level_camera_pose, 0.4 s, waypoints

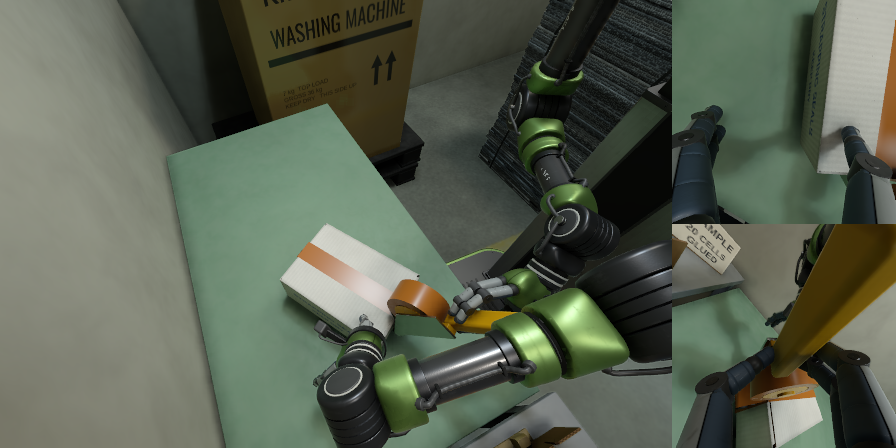R 189 534 147, -92 17 -36, -32 -85 42, 17, tips 0 -17 143, 12 20 148, -12 14 147. L -16 637 119, -25 95 20, 56 -3 83, 126, tips 0 74 146, 12 -74 147, -12 -73 147. Base. Camera 1553, -4 84 55, 100 5 0
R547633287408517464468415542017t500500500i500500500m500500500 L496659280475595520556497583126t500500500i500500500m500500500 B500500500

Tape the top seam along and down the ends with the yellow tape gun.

R543631290409521463462420547002t500519493i500467482m500481491 L496661280474595517556501583116t500492502
